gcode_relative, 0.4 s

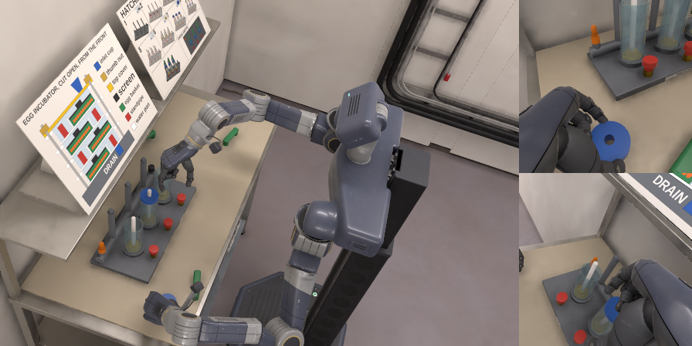R 502 154 1113, -14 21 -97, 79 61 2, 41, tips 15 9 125, 15 85 125, 6 43 74, -10 40 66, -21 39 60. L 415 407 904, -4 -50 -87, -99 12 -2, 32, tips 15 -13 124, 15 -77 125, 7 -45 63, -10 -42 57, -21 -38 54. Base. Camera 185 1097 2344, 6 -66 -75, -94 -28 17

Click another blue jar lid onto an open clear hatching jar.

T1 G91 G1 X0.0 Y0.0 Z0.0 A0.0 B0.0 C0.0 S40.2
T2 G91 G1 X36.1 Y-29.8 Z55.8 A-0.2 B0.1 C6.1 S17.3
